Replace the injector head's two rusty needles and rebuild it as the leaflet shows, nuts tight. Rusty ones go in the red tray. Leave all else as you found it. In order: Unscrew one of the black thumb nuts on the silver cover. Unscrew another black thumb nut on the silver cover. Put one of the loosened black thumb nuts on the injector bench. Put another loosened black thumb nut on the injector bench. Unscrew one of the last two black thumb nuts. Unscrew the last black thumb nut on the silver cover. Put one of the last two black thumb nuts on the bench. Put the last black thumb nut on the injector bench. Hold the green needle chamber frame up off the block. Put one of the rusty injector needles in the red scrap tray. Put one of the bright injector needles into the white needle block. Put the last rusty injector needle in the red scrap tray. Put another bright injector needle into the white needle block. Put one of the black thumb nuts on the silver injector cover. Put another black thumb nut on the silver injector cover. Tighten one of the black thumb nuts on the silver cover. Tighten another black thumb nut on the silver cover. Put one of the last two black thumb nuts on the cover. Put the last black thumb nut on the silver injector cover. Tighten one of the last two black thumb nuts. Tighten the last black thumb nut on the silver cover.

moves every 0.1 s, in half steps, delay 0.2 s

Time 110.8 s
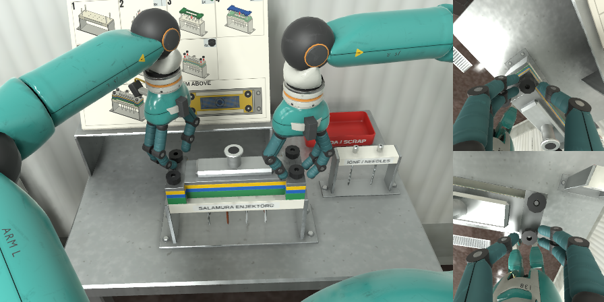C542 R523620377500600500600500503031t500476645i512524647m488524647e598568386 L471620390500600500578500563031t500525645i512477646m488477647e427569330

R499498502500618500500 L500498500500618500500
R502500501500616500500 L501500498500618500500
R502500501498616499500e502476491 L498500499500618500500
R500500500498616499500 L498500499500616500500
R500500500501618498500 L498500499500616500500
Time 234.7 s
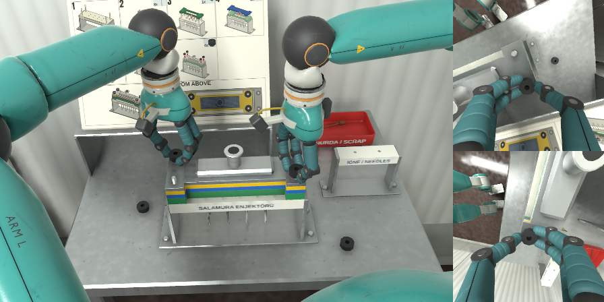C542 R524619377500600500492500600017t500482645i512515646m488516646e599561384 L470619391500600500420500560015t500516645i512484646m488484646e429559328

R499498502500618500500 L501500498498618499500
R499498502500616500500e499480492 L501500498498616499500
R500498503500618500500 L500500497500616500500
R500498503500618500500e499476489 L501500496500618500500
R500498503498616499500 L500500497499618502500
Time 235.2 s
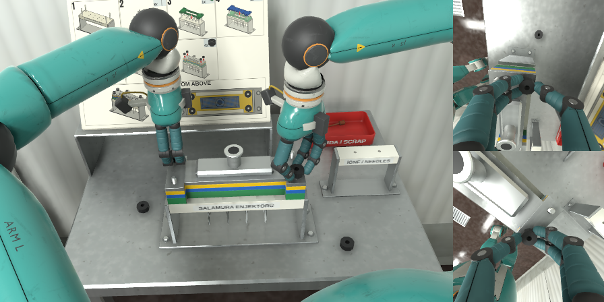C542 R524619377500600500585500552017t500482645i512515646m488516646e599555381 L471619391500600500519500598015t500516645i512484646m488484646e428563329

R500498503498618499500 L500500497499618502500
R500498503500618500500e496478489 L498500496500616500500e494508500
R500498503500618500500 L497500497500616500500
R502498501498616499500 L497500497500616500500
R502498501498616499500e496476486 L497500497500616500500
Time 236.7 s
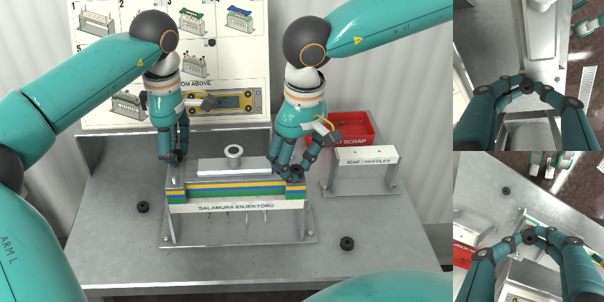C542 R524620377500600500407500464017t500482645i512516646m488516646e595538371 L470620390500600500465500406015t500516645i512484646m488484646e426573331

Rt500498500i500503500m500503500 L502500501500502500500t500502500i500498500m500498500
R500500500500500500500t500498500i500504500m500504500 Lt500503500i500497500m500496500
Rt500496500i500505500m500505500 L500500500t500506500i500494500m500494500
Rt500496499 Lt500506499m500493500
Rt500497500i500503500m500503500 Li500497500m500497501
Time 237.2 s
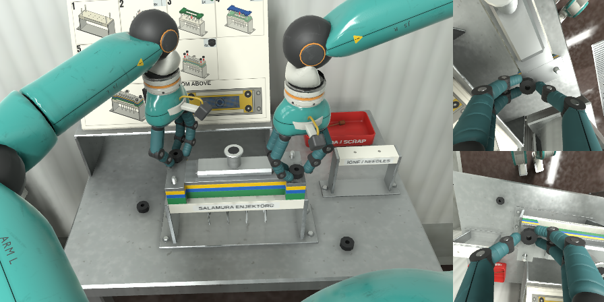C542 R524619377500600500402500479024t500478646i512519646m488520647e595537371 L470620390500600500451500413022t500520646i512480647m488481646e426573331

Rt500499500 Lt500501500
R500500500500482500500 L500500500500482500500
R500500500500436500500 L500500500500436500500
R500500500502398501500 L500500500500398500500
R500500503502386501500e507522514 L500500500500386500500e500486497
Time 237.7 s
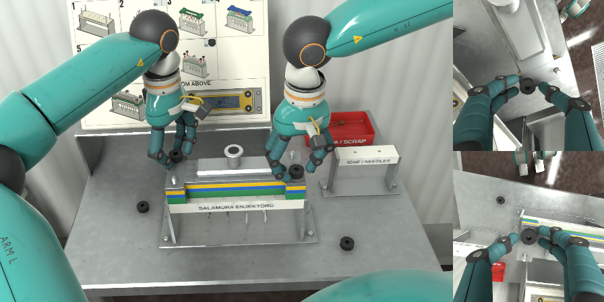C542 R524619377500600500406500467031t500475645i512523646m488523647e595539372 L470620390500600500462500407031t500525646i512477647m488477647e426573331

R500500503500384500500 L503500500500384500500
R499500502502382501500 L503498500500382500500
R500500500502382501500 L502500501500382500500
R500500500500382500500e501518511 L500500500500382500500
R498500499500382500500 L500500500502382501500
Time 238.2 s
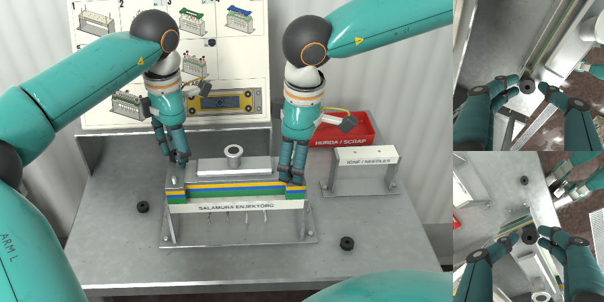C542 R524619377499600500486500401031t500475645i512523646m488523647e598546376 L471620390500600500564500423031t500524646i512477647m488477647e427570330

R498500499502384501500 L500500500502384501500e504482498
R500500500502384501500 L500500503500384500500
R500500500502382501500e502518510 L500498503500382500500
R498500499502384501500 L500500500500382500500
R500500497502384501500 L500500500500382500500
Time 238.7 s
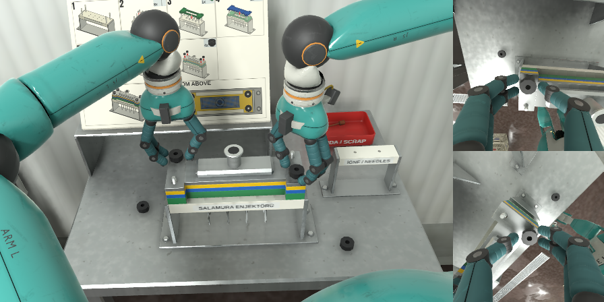C542 R524619377500600500583500444031t500475645i512523646m488523647e598551379 L471619390500600500597500524031t500524646i512477647m488477647e428566330

R501502498500384500500e501518508 L499500502500384500500
R500500500500382500500 L499500502500382500500
R500500500502382501500 L499500502500382500500e504480493
R501500498502382501500e502518507 L498500499500384500500
R501500498502382501500 L498498499502382501500
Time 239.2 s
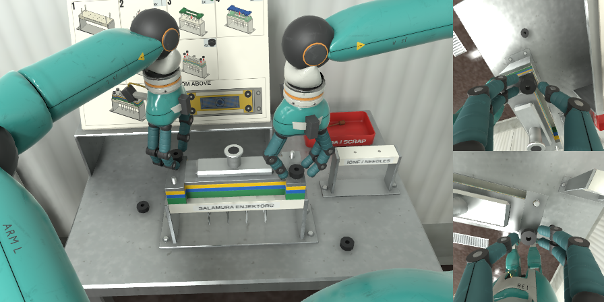C542 R524619377500600500587500549031t500475645i512523646m488523647e599557382 L471620391500600500521500598031t500524646i512477647m488477647e428563329

R500500500502384501500 L498498499502382501500
R500502500500384500500e502516507 L500502500500384500500
R503500500501382498500 L500500500500384500500
R503500500500382500500 L498500499500382500500
R502500501500384500500e500516506 L498500499500384500500
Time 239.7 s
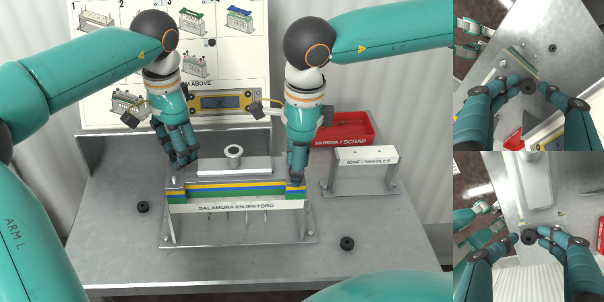C542 R524619377500600500494500600031t500475645i512523646m488523647e599561384 L470620390500600500422500562031t500524646i512477647m488477647e430558328

R499500502502384501500t500505500i500496500m500495500 L500500500500384500500t500494500i500505500m500506500
R500500500502384501500 L501500498501384498500e508478494
R502500501500400500500t500505500i500496500m500495500 L500498500500400500500t500494500i500505500m500506500
R502500501500444500500t500505500i500496500m500495500 L500498500500444500500t500494500i500505500m500506500
Rt500505500i500496500m500495500 Lt500499500i500505500m500506500
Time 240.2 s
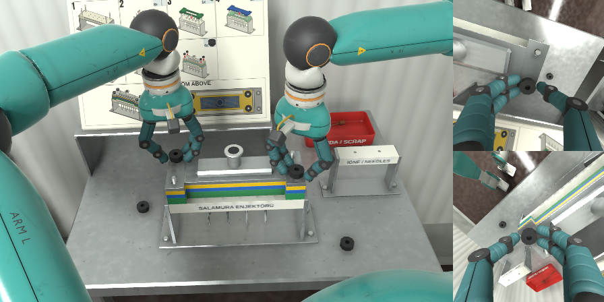C542 R524619377500600500409500540023t500479645i512520646m488520647e599566385 L470620390500600500409500459022t500520646i512480647m488481647e432553326

R500500500t500501500i500501500m500495500 Lt500496498i500502499m500503498
R500500500500520500500t500503499i500498499m500498499 L501502498500520500500t500488495i500508497m500509496
R498500499500566500500t500511496i500492497m500493497e501486496 L500502500500566500500t500479491i500513495m500514494
R498500499500602500500t500517493i500487496m500489495 L500500500500602500500t500477490i500516494m500516494
R498500499498614499500t500516493i500489497e501478493 L500500500500614500500m500516494
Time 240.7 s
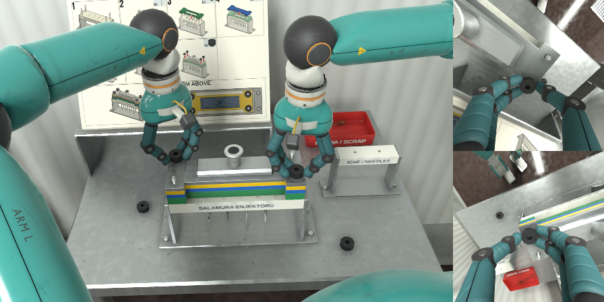C542 R524619377500600500408500538019t500482646i512519646m488516647e599566385 L470620390500600500410500456018t500518646i512482647m488484647e431554327

R498500499498618499500t500517492i500488496m500488495 L501500498500620500500i500517493
R498498499500618500500t500519491i500486495m500487495 L501500498499618502500
R497498500500618500500t500521490i500485494m500486494e502484494 L501500498499618502500
R497500500500616500500 L501500498500618500500
R496498502500618500500m500486495e499478492 L501500498500618500500e496512502
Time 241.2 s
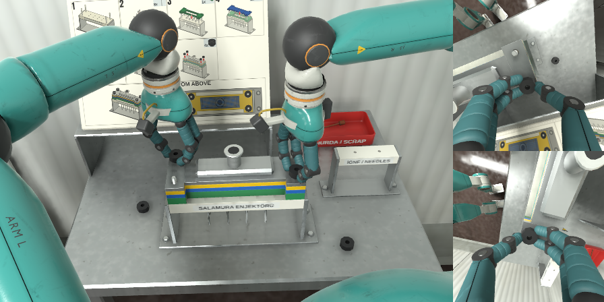C542 R524620377500600500491500600016t500483645i512518646m488515646e599561384 L470620391500600500419500559016t500517645i512483646m488485646e429559328

R497498503500618500500i500485495 L500500497499618502500
R497498503500618500500 L498500499499618502500
R499498504500618500500e498478490 L498500499498618499500
R499498504498618499500 L498500499500618500500
R499498504498616499500 L498500499500618500500
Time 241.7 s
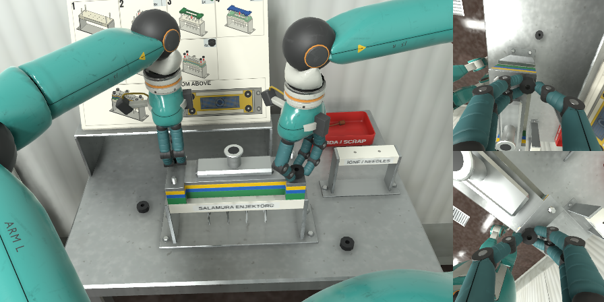C542 R524620376500600500585500552016t500483645i512517646m488515646e599556381 L471620391500600500517500598016t500517645i512483646m488485646e428564329

R500500506500618500500e498480490 L498500499499620502500e499510502
R502500504500616500500 L498500499500616500500
R502498504498616499500 L498500499500616500500
R502498504498618499500e498476487 L497500500500618500500
R503500503500618497500 L500500500500618500500
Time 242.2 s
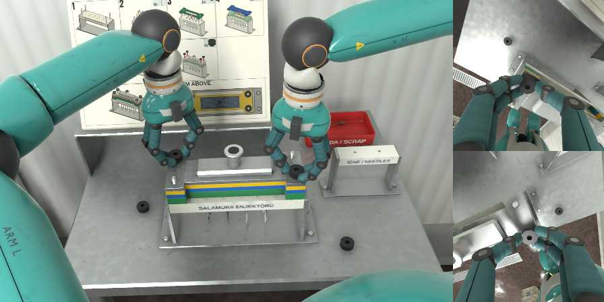C542 R523620377499600500585501447016t500483645i512517646m488515646e598551379 L471620390500600500596500528016t500517645i512483646m488485646e427567330

R504500501500618497500 L500500500500618500500
R504500501500618500500e499478486 L500500500500618500500
R503500500500616500500 L500500500500616500500e499508502
R504498498498618499500 L500500500500618500500
R504500498498616499500 L500500500500616500500
